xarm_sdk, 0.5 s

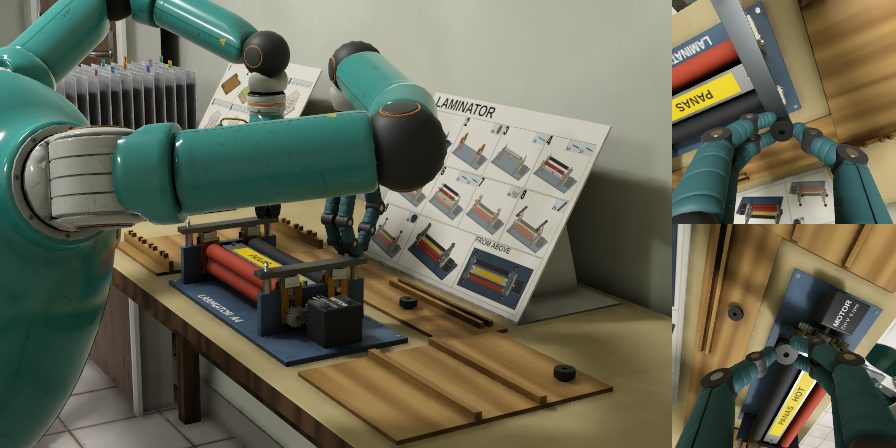R 478 -119 917, 0 0 -100, -91 -42 0, 14, tips 0 -16 145, 12 14 146, -12 16 146. L 478 151 913, 0 0 -100, 43 90 0, 14, tips 0 16 145, 12 -16 146, -12 -15 146. Base. Camera -274 -1378 1308, 48 84 -24, 87 -50 0
right.set_servo_cartesian([477.7, -119.3, 916.9, -179.9, 0.1, -65.4])
right.set_gripper_position(96)
right.move_thumb(0.0, -15.8, 144.9)
right.move_index(11.5, 14.5, 145.9)
right.move_middle(-11.5, 16.5, 146.3)
left.set_servo_cartesian([478.1, 150.5, 912.6, 180.0, -0.3, 154.2])
left.set_gripper_position(96)
left.move_thumb(0.0, 15.9, 144.5)
left.move_index(11.5, -16.2, 146.0)
left.move_middle(-11.5, -14.6, 146.2)
base.move(0.0, 0.0, 0.0)

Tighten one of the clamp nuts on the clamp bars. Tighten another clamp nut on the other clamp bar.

right.set_servo_cartesian([477.7, -120.8, 917.0, -179.9, 0.1, -126.1])
right.set_gripper_position(0)
right.move_thumb(0.0, -0.7, 139.1)
right.move_index(11.5, 2.6, 142.4)
right.move_middle(-11.5, 4.5, 142.4)
left.set_servo_cartesian([478.5, 150.0, 913.7, 180.1, -0.2, 94.7])
left.set_gripper_position(0)
left.move_thumb(0.0, -1.1, 137.5)
left.move_index(11.5, -1.2, 141.0)
left.move_middle(-11.5, 0.3, 141.3)
base.move(0.1, 0.2, 0.0)
